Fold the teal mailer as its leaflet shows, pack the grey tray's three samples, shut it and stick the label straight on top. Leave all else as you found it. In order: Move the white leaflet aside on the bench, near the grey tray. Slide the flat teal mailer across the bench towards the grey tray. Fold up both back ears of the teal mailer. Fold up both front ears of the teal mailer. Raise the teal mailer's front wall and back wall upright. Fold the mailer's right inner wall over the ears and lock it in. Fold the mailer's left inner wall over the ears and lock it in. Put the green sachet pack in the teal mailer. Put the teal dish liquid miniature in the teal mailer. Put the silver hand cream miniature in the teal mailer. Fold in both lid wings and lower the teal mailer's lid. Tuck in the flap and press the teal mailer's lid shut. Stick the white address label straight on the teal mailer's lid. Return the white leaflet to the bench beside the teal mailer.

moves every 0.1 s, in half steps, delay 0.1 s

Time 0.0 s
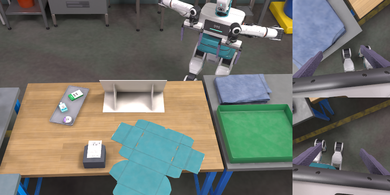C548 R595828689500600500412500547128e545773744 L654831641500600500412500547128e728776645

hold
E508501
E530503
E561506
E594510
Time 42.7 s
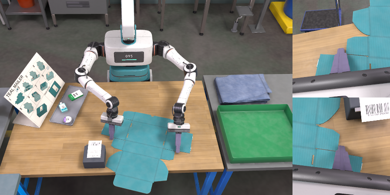C548 R454872499495596474403501523000e407806572 L556871475499579438400500502000e581808588

R498504510510488498500 L502508550524496499500
R494504512510488498500 L500508554526496499500
R490504512510488498500 L498510556526496501500
R486504511512488498500 L494510556526498501500e496484498
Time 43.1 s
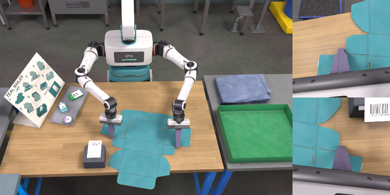C548 R454873501499598481401501514000e406807572 L556871486501588452400500498000e581805588

R484504511512488500500 L492510558528498499500
R484504511510488500500 L488512560528496499500
R483504513510490500500 L486512559526496501500
R479504515510490500500 L483512561528496503500
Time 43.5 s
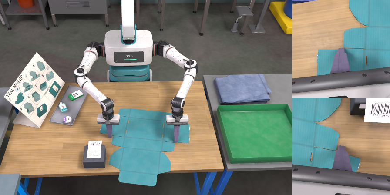C548 R451873504501599488400501506000e405807572 L554871497502595469400500496000e580802588

R479504513510488500500 L481512561528496503500
R479504513510488502500 L477512563526496501500
R479504515510488502500 L475512563526496501500
R479504515508490500500 L476512559526498503500
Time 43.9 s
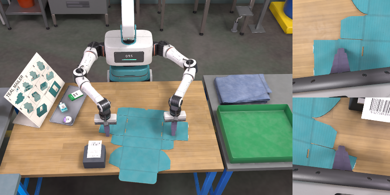C548 R447873507501600495400501497000e404808572 L550872509501599486400500492000e579801588

R481504513508490500500 L476512553524498503500
R484504509508492502500 L480510545520498501500
R488504506506496502500 L485510533514498501500
R492504500 L491510516510498502500
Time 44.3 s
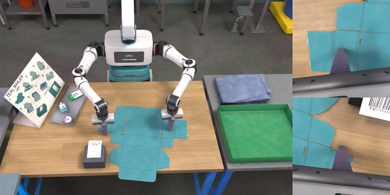C548 R444873509501600500400501491000e403808572 L547872517501600497400501490000e578801587

R494504492 L498510502
R495504478500500502500 L505510486
R497504470 L509510474
R501504478 L509510476
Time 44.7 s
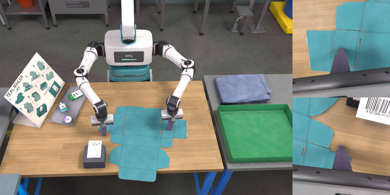C548 R443873506501600501400501491000e408808571 L547872516500600501400500490000e575802585

R500504488
hold
hold
R500490494 L502492494
R500478494 L500478490496502500500
